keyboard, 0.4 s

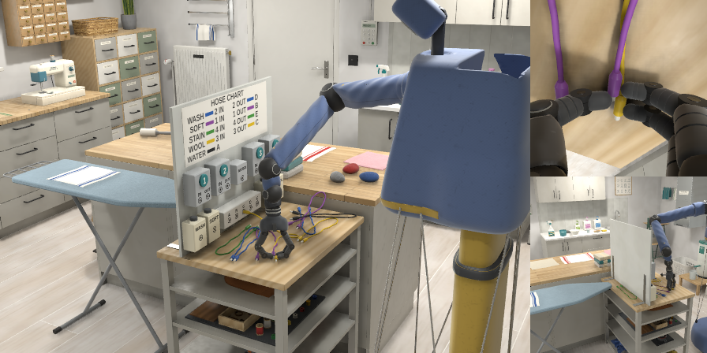R 14 1130 2348, 3 99 -14, 100 -2 5, 12, tips 0 -20 158, 15 12 159, -15 17 159. Base. Camera 1134, -1 32 95, 100 2 0

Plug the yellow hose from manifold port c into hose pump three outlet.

> r2 x12 thumb 0 1 0 index 0 -2 -1 middle 0 -1 0
